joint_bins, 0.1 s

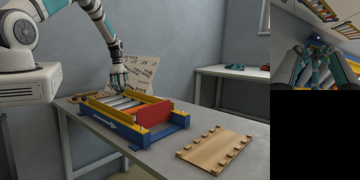R joints -53 53 78 -9 53 150, 454 479 88, 6 -14 -99, -2 -99 14, 25, tips 0 -18 147, 18 -5 147, 13 18 148, -12 17 147, -18 -6 146. Torso joints 732. Base. Camera 251 -632 378, 25 94 -26, 97 -26 -2

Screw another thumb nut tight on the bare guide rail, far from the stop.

128 128 128 128 128 144 15 128 128 128 128 128 128 128 128 128 128 128 128 128 128 128 128 128 128 128
